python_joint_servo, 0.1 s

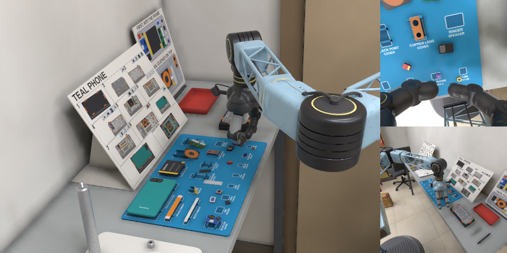R joints -64 89 -93 129 87 90 42, 551 22 45, 1 -2 -100, -30 -95 2, 12, tips 0 -19 158, 30 125 157, 0 16 160, -30 125 157. Torso joints 518. Camera 318 1273 759, 27 -85 -46, -96 -27 -7
arm.servo_j([-1.112, 1.550, -1.625, 2.257, 1.520, 1.579, 0.731])
arm.gripper.move(0.012)
arm.move_thumb(0.000, -0.019, 0.158)
arm.move_index(0.030, 0.125, 0.157)
arm.move_middle(0.000, 0.016, 0.160)
arm.move_ring(-0.030, 0.125, 0.157)
torso.move(0.518)

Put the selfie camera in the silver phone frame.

arm.servo_j([-1.124, 1.549, -1.613, 2.262, 1.533, 1.577, 0.715])
torso.move(0.514)
